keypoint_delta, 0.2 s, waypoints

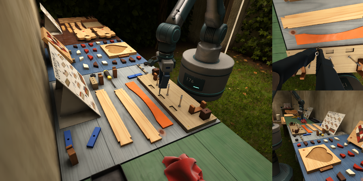R 139 450 683, 1 100 -4, -7 4 100, 6. Base. Camera 597, 2 58 82, 100 -3 0

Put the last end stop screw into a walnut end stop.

R555496480505500502500500490 B500500500
